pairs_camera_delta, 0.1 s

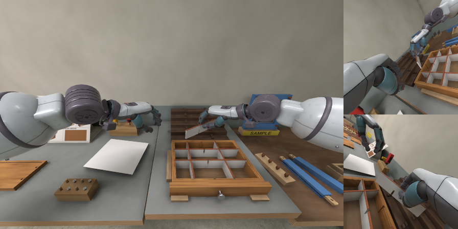R 178 68 590, -27 71 65, -67 -62 40, 0, tips 27 72 142, 30 91 156, 5 84 156. L -90 59 501, 26 70 67, -61 65 -44, 19, tips 23 -53 151, 30 -96 155, 6 -90 155. Camera 452, 0 -90 -44

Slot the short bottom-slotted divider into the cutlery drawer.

R: position x=+0 y=+10 z=-17 rotation rx=-0.5 ry=-9.0 rz=-4.4 thumb thumb_x=+0 thumb_y=+12 thumb_z=-8 index index_x=+0 index_y=-9 index_z=-1 middle middle_x=+1 middle_y=-8 middle_z=-3 | L: position x=+0 y=+0 z=+1 thumb thumb_x=+0 thumb_y=+0 thumb_z=+0 index index_x=+0 index_y=-1 index_z=+0 middle middle_x=+0 middle_y=+0 middle_z=+0
